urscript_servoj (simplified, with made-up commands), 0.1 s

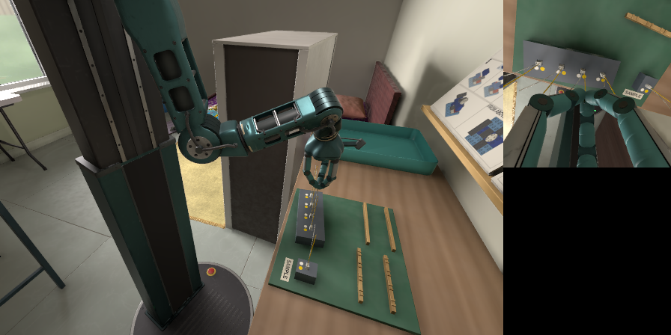R joints -38 6 106 29 -87 127, 343 265 176, 7 -3 -100, 10 -99 4, 0, tips 0 -11 152, 4 2 152, -3 2 152. Torso joints 843. Base. Camera 485 -271 572, -47 68 -55, 82 58 2
servoj([-0.6700, 0.1010, 1.8588, 0.5118, -1.5241, 2.2129])
rq_move(255)
set_thumb([0.000, -0.011, 0.152])
set_index([0.004, 0.002, 0.152])
set_middle([-0.003, 0.002, 0.152])
set_torso([0.843])
set_base([0.000, 0.000, 0.0000])

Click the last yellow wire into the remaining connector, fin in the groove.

servoj([-0.6722, 0.0971, 1.8398, 0.5116, -1.5035, 2.2030])
set_thumb([0.000, -0.002, 0.149])
set_index([-0.007, -0.004, 0.145])
set_middle([0.006, -0.004, 0.146])
